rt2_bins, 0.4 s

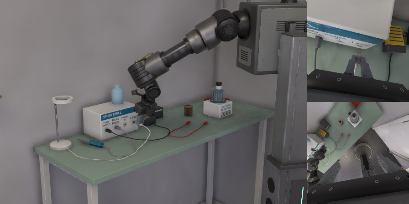R 454 50 630, 0 0 -100, 0 -100 0, 110. L 476 528 60, 37 22 -90, 52 -86 0, 17. Camera -1563 910 758, 94 -21 -27, -22 -98 0

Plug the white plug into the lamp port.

0 128 128 128 128 128 128 0 136 135 128 128 128 128 255
